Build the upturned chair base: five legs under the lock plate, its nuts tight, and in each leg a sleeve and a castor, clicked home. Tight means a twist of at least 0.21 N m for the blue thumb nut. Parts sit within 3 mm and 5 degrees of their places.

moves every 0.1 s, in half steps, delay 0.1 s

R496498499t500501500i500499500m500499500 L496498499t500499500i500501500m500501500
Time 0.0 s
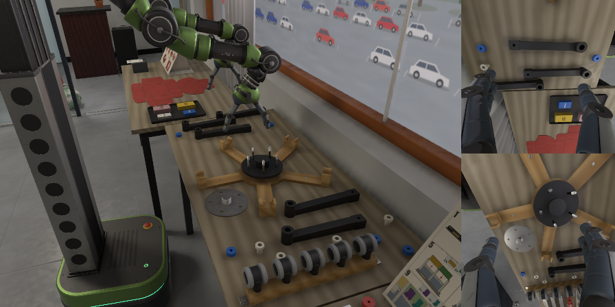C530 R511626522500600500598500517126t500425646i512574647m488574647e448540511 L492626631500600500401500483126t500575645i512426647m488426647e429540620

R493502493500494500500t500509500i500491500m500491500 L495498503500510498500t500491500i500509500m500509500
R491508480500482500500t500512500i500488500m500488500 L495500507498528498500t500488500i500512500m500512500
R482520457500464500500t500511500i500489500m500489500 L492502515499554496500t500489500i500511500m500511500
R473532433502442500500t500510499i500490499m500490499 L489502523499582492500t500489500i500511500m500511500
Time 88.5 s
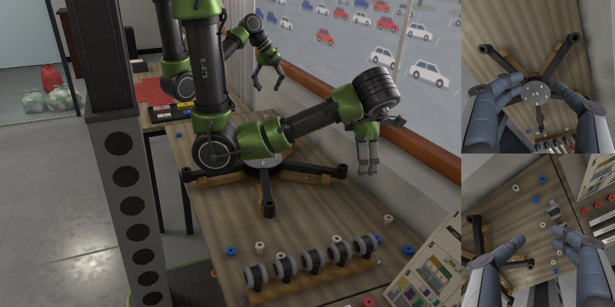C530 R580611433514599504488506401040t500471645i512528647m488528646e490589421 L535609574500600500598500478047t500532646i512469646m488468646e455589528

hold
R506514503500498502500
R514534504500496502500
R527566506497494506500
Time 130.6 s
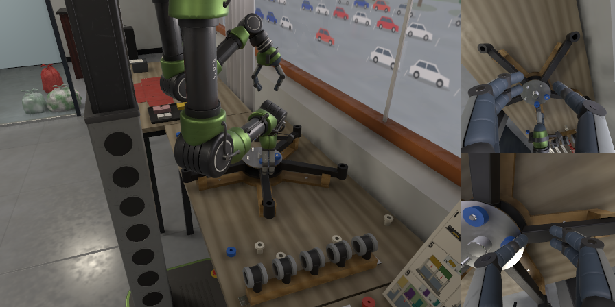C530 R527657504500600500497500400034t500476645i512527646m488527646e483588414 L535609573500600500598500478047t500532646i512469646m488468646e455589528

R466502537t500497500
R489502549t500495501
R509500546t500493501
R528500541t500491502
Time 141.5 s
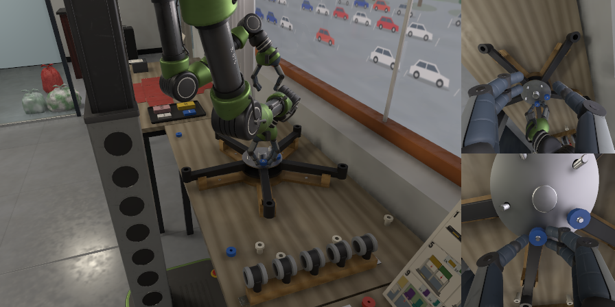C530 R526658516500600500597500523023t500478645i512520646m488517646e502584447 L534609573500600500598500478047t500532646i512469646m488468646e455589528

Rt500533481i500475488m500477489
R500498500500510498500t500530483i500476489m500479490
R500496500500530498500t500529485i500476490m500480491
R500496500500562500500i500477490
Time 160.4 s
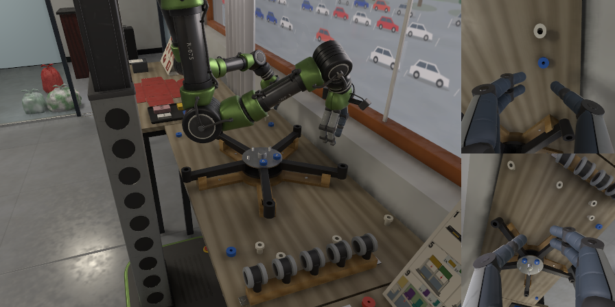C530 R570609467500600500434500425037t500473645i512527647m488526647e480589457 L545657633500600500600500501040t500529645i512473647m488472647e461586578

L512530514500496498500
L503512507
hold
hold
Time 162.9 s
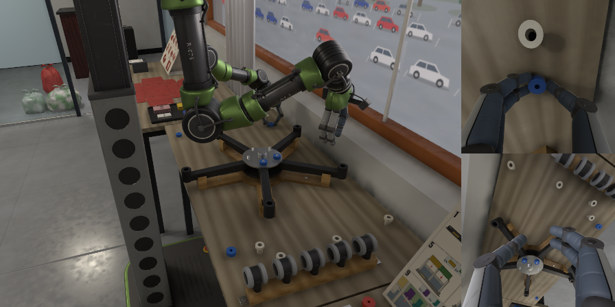C530 R570609467500600500434500425037t500473645i512527647m488526647e480589457 L547677636500600500600500504022t500521646i512481647m488482647e470581586

Lt500488496i500508497m500506497
Lt500489497m500506498
L498496500m500507498
L498480500i500508497
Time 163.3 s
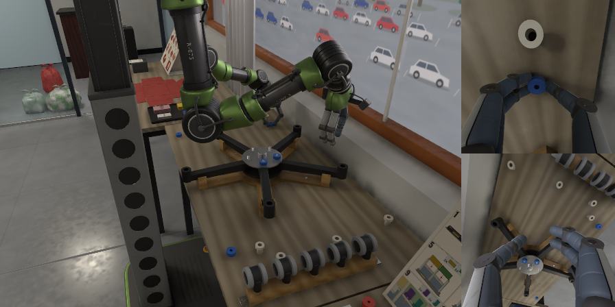C530 R570609467500600500434500425037t500473645i512527647m488526647e480589457 L547677636500600500600500504019t500518645i512482647m488482646e470581586

L498462498i500509497
L498450498
L498448498m500508497
L498462500
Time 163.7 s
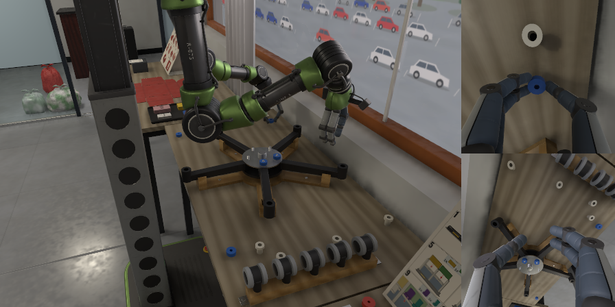C530 R570609467500600500434500425037t500473645i512527647m488526647e480589457 L547671636500600500600500504019t500518645i512482647m488482647e468583584

L498480500t500490496
hold
Li500510497
hold
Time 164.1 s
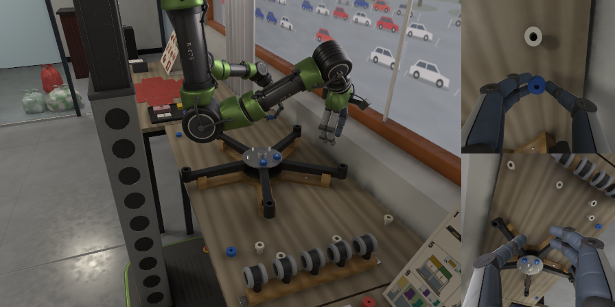C530 R570609467500600500434500425037t500473645i512527647m488526647e480589457 L547668636500600500600500504019t500518645i512482647m488482646e466583583

hold
R498494500 L498494498
R498482500e502482500 L498482498t500489497m500509497e502482500
R498464500e502464500 L498464498t500489496e502464500
R498446498e502450500 L500446500i500511497e502450500
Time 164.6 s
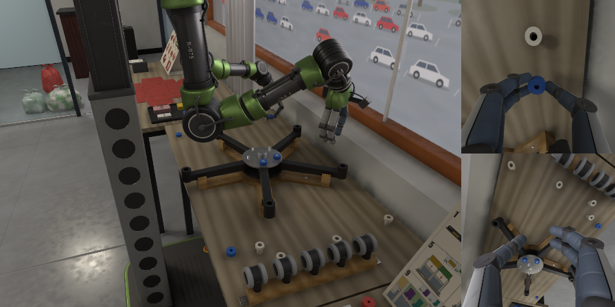C530 R570607467500600500434500425037t500473645i512527647m488526647e480588457 L547666635500600500600500504019t500518645i512482647m488482646e466583582

R498438498e506448499 L498436500t500488496e500448500
R498438498e506448499 L498436500e500448500
R498444500e504448501 L498442500e502448500
R498452500e500448500 L498452500e504446503
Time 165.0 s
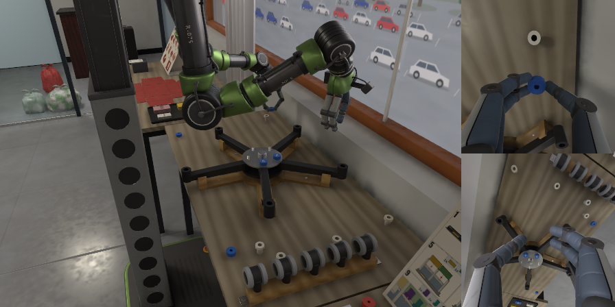C530 R570597467500600500434500425037t500473645i512527647m488526647e481579457 L547656636500600500600500504019t500518645i512482647m488482646e466574582

R498466500e496454499 L498466500e507450505
hold
hold
hold
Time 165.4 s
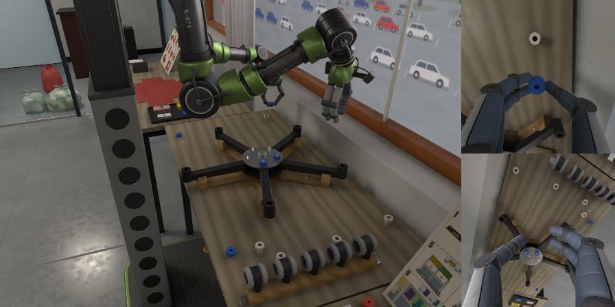C530 R570592467500600500434500425037t500473645i512527647m488526647e480571457 L547651636500600500600500504019t500518645i512482647m488482646e466566583

hold
L497496479500506500500
L493494454500514500500
L488490417502528500500
L482490386502538500500
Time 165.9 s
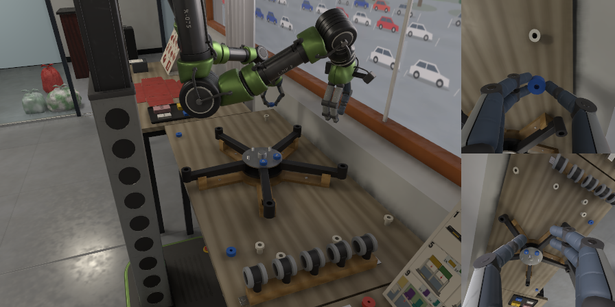C530 R570592467500600500434500425037t500473645i512527647m488526647e480571457 L547650633500600500600500500019t500518645i512482647m488482646e465567581

L480488362502548500500
L478488349500552500500
L477486343500554502500
L477486343500556502500
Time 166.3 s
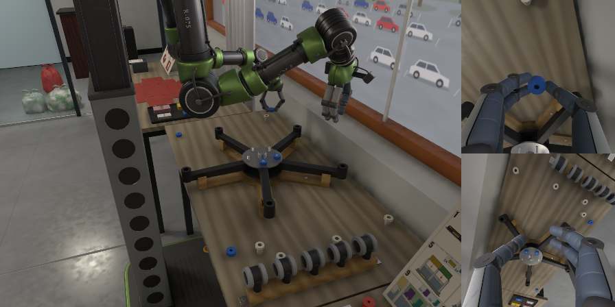C530 R570592467500600500434500425037t500473645i512527647m488526647e480571457 L544649611500600501597500475019t500518645i512482647m488482646e456570571

L477488343500556502500
L477488343498556500500
L477490341498556502500
L477490341498556502500
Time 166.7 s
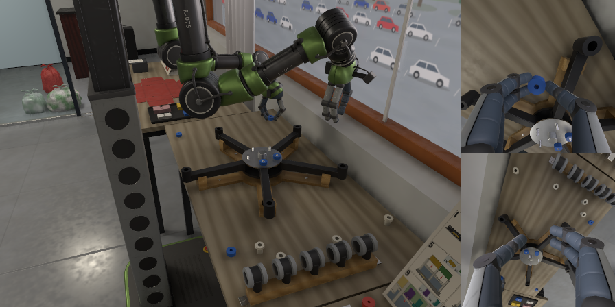C530 R570592467500600500434500425037t500473645i512527647m488526647e480571457 L540647584499600502583502444019t500518645i512482647m488482646e447571564

L477492341498554502500
L478496345498554502500
L480506364498546502500
L484518390498538500500
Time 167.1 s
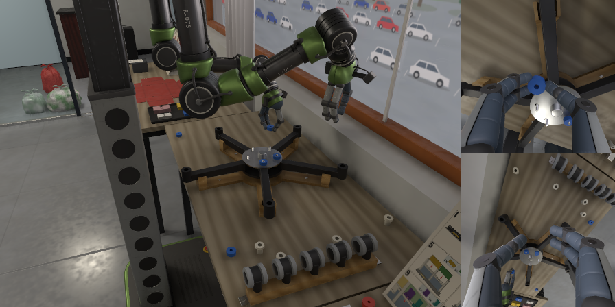C530 R570592467500600500434500425037t500473645i512527647m488526647e480571457 L537645556499600503560503420019t500518645i512482647m488482646e442571562

L488530431498524500500
L493536465
L498528488498504500500t500489496i500512495
hold
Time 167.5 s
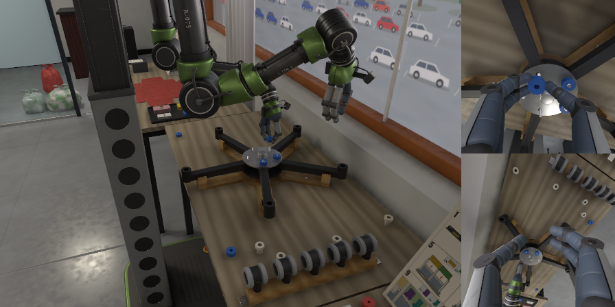C530 R570592467500600500434500425037t500473645i512527647m488526647e480571457 L535650542499600503546503411019t500518645i512482647m488482646e444571562

hold
hold
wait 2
L498502500
L498506502
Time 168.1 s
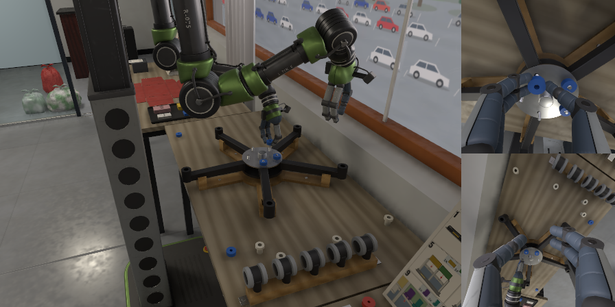C530 R570592467500600500434500425037t500473645i512527647m488526647e480571457 L535652541499600502545502411019t500518645i512482646m488482646e445571562

L496514501
L496522501
L498528500
L498528500
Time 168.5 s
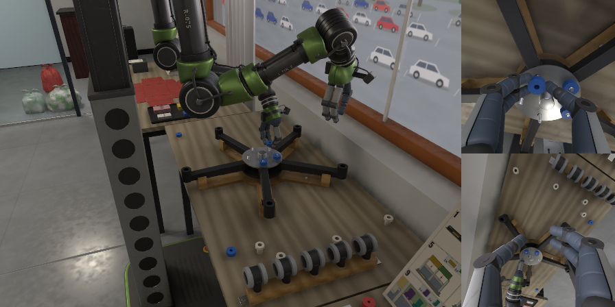C530 R570592467500600500434500425037t500473645i512527647m488526647e480571457 L535654541499600502545502411019t500518645i512482646m488482646e445571562

L498518500
hold
L498502500
hold
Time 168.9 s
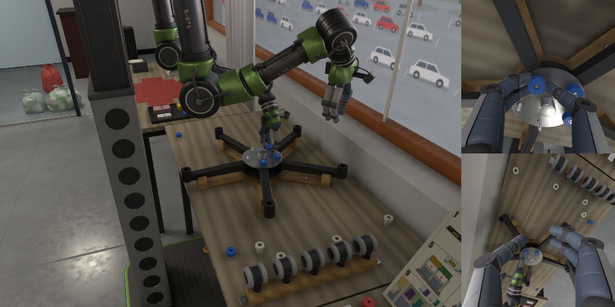C530 R570592467500600500434500425037t500473645i512527647m488526647e480571457 L535658541499600502545502411018t500518645i512482646m488482646e446571562

hold
Lt500492497i500508497m500508497
Lt500497499i500503499m500503499
Lt500501500i500499500m500499500
Lt500502500i500498500m500498500
R498498500 Lt500503500i500497500m500497500
Lt500504500i500496500m500496500
Lt500507500i500493500m500492500
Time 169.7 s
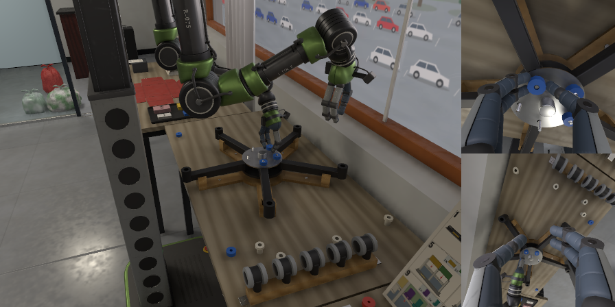C530 R570592467500600500434500425037t500473645i512527647m488526647e480571457 L535658541499600502545502411024t500521645i512479646m488480646e447571562

Lm500494500
hold
Li500499500
L498498502
L493498509
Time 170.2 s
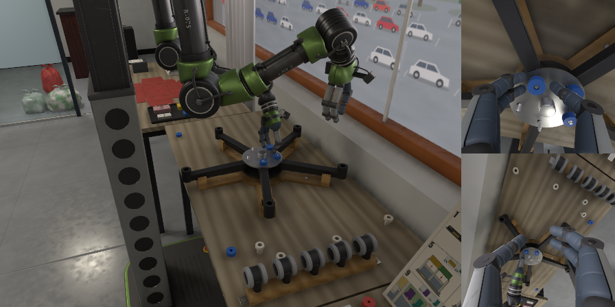C530 R570592467500600500434500425037t500473645i512527647m488526647e480571457 L535658541499600502545502411037t500527645i512473646m488473646e447571562

L486496516
L473496516
L464496511
L458498514
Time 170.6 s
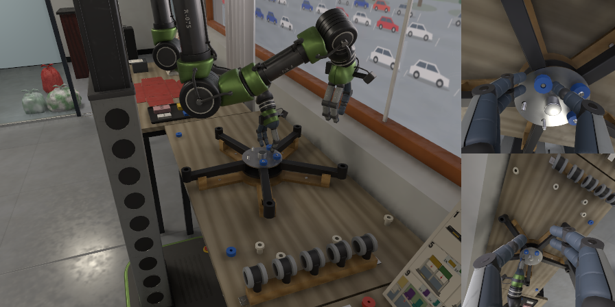C530 R570592467500600500434500425037t500473645i512527647m488526647e480571457 L533657543500600502545502411039t500530645i512473646m488473646e444571562

L458500524t500497500
L472500540
L491500549t500494500
L517500549t500493499
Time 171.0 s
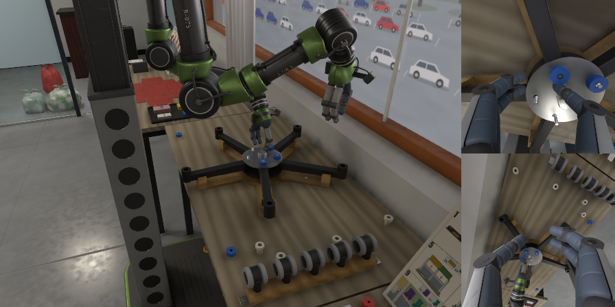C530 R570592467500600500434500425037t500473645i512527647m488526647e480571457 L526657547499600502545502411041t500532646i512473646m488473646e438571562

L539500538
L550500515t500498500
L552500491t500502501
L539500469t500504501
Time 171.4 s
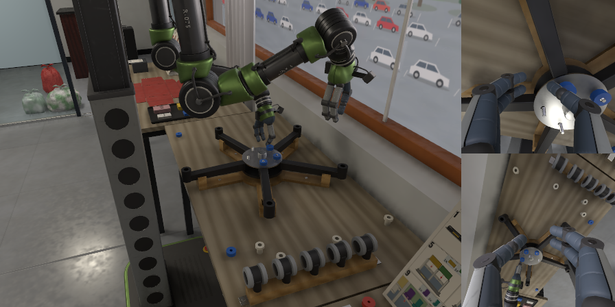C530 R570592467500600500434500425037t500473645i512527647m488526647e480571457 L532658553499600501545502411032t500522644i512473646m488473646e442571562

L521500457t500506501
L497500451t500508501
L480500455t500508502
L461500466t500508501
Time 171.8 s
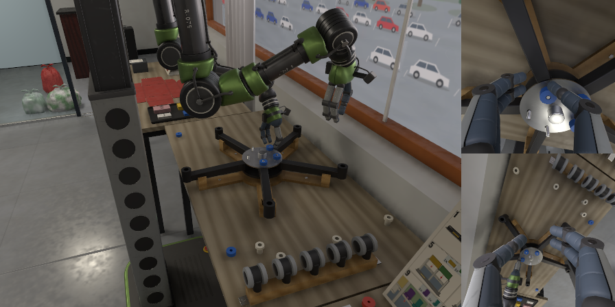C530 R571592467500600500434500425037t500473645i512527647m488526647e480571457 L537657547500600502545502411036t500526645i512473646m488473646e447571562

L452500483t500503501
L451500503
L457500520t500498500
L472500536t500497499
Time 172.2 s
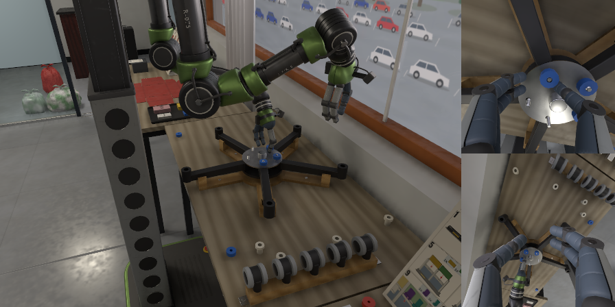C530 R570592467500600500434500425037t500473645i512527647m488526647e480571457 L529658544500600502545502411043t500533647i512473646m488473646e441571562

L489500547t500495499
L513500548t500493499
L536498542t500493499
L556498520t500495499
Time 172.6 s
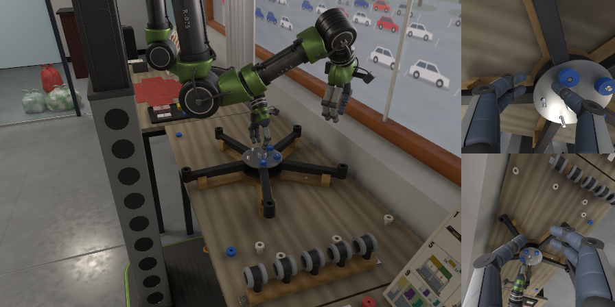C530 R570592467500600500434500425037t500473645i512527647m488526647e480571457 L526658551499600501544502410037t500527645i512473646m488473646e438571562

L557500496
L545500472t500503501
L525500457t500506501
L501500452t500508502
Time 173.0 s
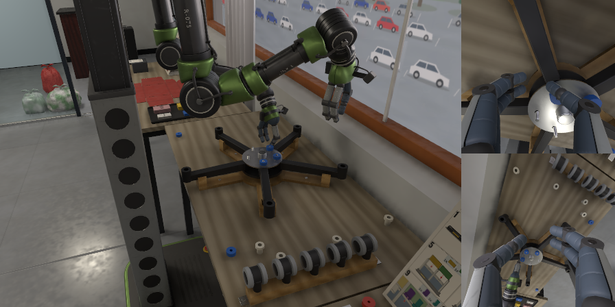C530 R571592467500600500434500425037t500473645i512527647m488526647e480571457 L536658551500600502545502411031t500521644i512473646m488473646e446571563

L482500455t500508502
L463500464t500507502
L453500479t500503501
L452500499
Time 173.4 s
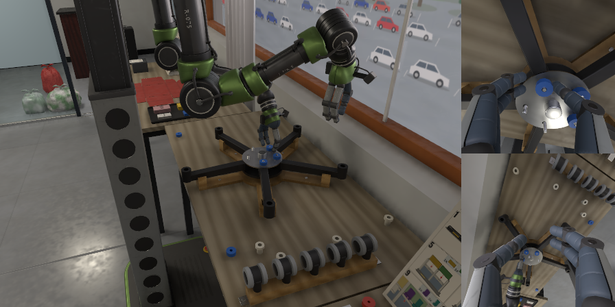C530 R571592467500600500434500425037t500473645i512527647m488526647e480571457 L533658544500600502545502411041t500532646i512473646m488473646e445571562

L457500518t500498499
L470500536t500497499
L487500547t500495499
L511500548t500494499
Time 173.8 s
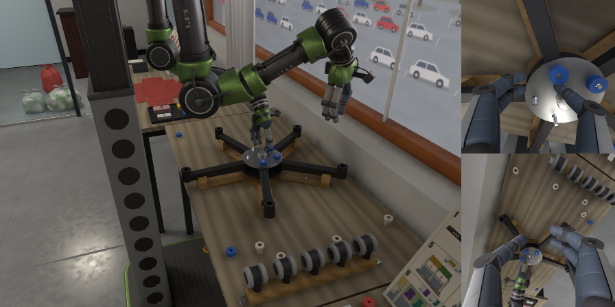C530 R570592467500600500434500425037t500473645i512527647m488526647e480571457 L526658547499600502545502411043t500534646i512473646m488473646e438571562

L534500543t500493499
L553498524t500496499
L557500500
L544500474
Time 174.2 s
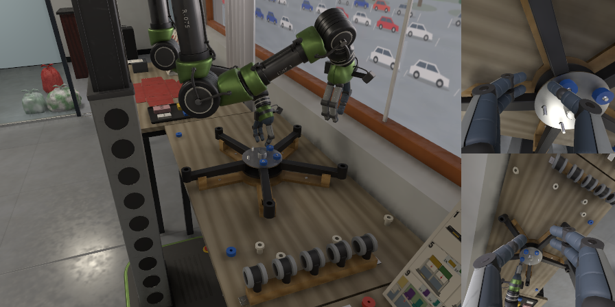C530 R570592467500600500434500425037t500473645i512527647m488526647e480571457 L531658553499600501545501411033t500523644i512473646m488473646e442571562

L528500460t500505501
L505498452t500507502
L485500453t500508502
L467500463t500508502
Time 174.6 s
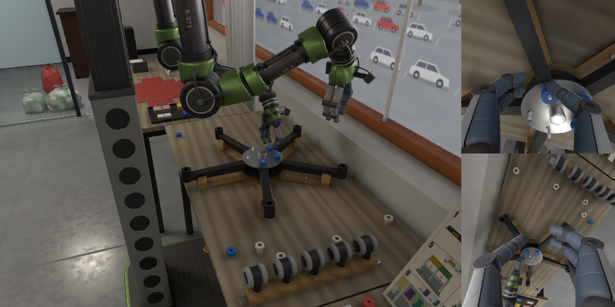C530 R571592467500600500434500425037t500473645i512527647m488526647e480571457 L537658548500600502545502411035t500525645i512473646m488473646e447571562

L453502475t500504501
L452500495
L456500514t500498500
L467500534t500496499
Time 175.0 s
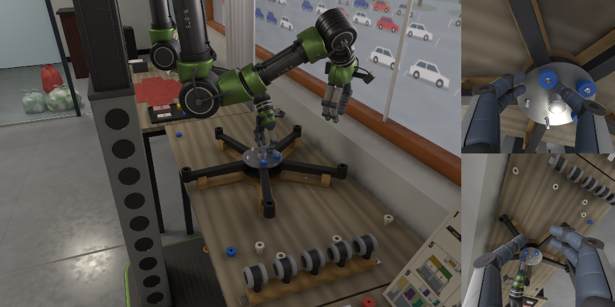C530 R570592467500600500434500425037t500473645i512527647m488526647e480571457 L529658544500600502545502411043t500533647i512473646m488473646e442571562

L483500544t500495499
L507500548t500493499
L528500543t500494499
L549498527t500495499
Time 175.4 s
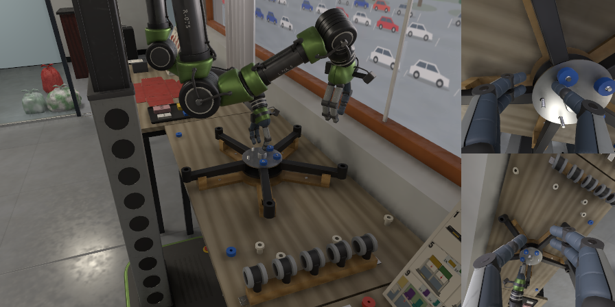C530 R570592467500600500434500425037t500473645i512527647m488526647e480571457 L526658550499600501544502410038t500528646i512473646m488473646e438571562

L556498504
L546500478
L534500465t500505501
L523500467t500507501
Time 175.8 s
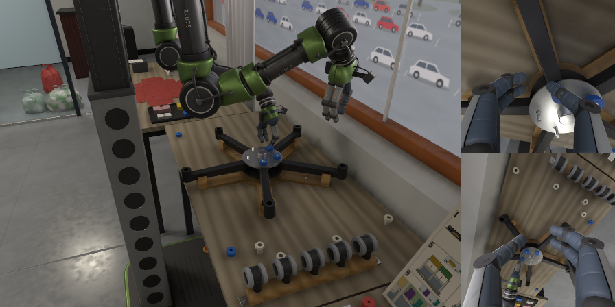C530 R571592467500600500434500425037t500473645i512527647m488526647e480571457 L535658552499600502545502411031t500522644i512473646m488473646e446571563

L516498474t500508502
L501496466t500507502
L483496453
L480498461t500499500
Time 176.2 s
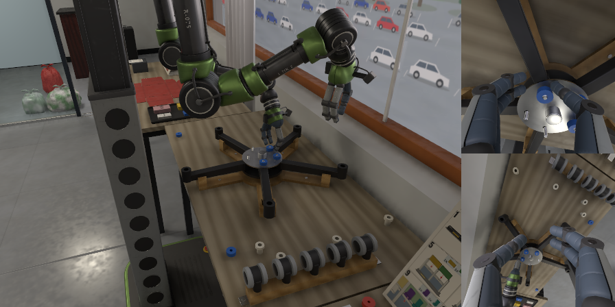C530 R570592467500600500434500425037t500473645i512527647m488526647e480571457 L537658546499600502545502411039t500529646i512473646m488473646e449571562

L487498478
hold
hold
hold
Lt500491500i500508500m500508500
